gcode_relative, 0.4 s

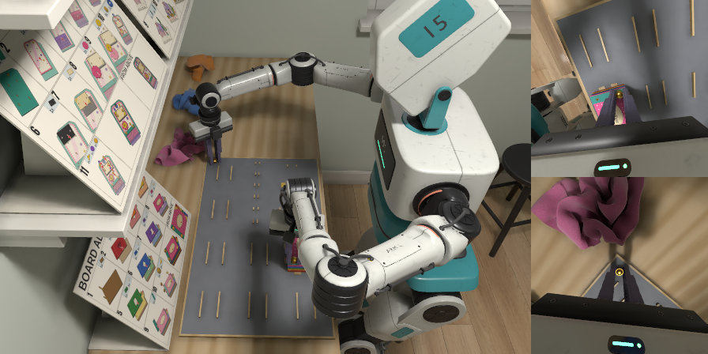R 607 -283 821, 0 -1 -100, -85 -53 0, 17. L 350 132 859, 0 0 -100, 99 -12 0, 17. Base. Camera 417 828 1863, 1 -70 -71, -100 -2 1

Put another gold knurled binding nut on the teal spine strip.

T1 G91 G1 X0.0 Y0.0 Z0.0 A0.0 B0.0 C0.0 S8.0
T2 G91 G1 X0.0 Y0.0 Z0.0 A0.0 B0.0 C-51.2 S0.0
